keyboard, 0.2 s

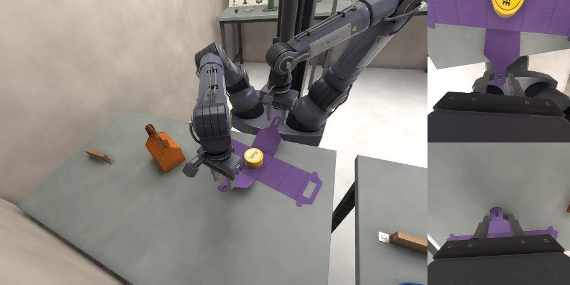R -51 481 298, -2 100 -3, -78 0 63, 42. L 149 482 534, 2 100 2, -78 0 63, 42. Base. Camera 570, -12 72 68, 99 16 0

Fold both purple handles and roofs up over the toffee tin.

R> a8 r7 w27 x4 L> d8 r8 s27 x6
